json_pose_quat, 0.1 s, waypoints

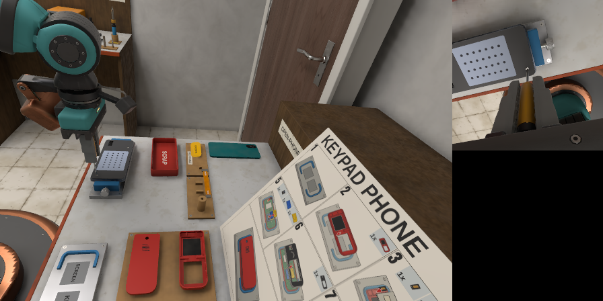R 393 126 96, 0 1 -100, 13 -99 -1, 14. Camera 628 -303 450, 8 82 -57, 99 1 15
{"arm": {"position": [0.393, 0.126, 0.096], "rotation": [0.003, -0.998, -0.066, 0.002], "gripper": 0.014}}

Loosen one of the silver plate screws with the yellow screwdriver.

{"arm": {"position": [0.393, 0.127, 0.099], "rotation": [0.000, -0.999, 0.034, -0.001], "gripper": 0.000}}
